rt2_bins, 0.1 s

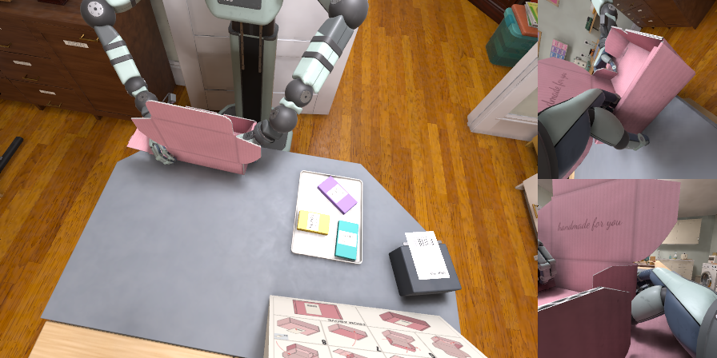R 607 -91 15, 32 80 -50, 90 -9 42, 48, tips 24 13 104, 17 74 105, 3 74 105, -10 69 102. L 591 114 30, 20 0 -98, -3 100 -1, 46, tips 13 -7 105, 18 -64 105, 4 -69 105, -10 -71 102. Base. Camera 1041 231 765, -47 -4 -88, -17 98 5

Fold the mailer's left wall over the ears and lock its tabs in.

0 128 128 128 128 128 128 66 128 128 128 128 128 128 128 128 128 128 128 128 128 128 129 128 128 128 135 128 127 128 128 129 128 128 130 128 128 128 128 128 128 128
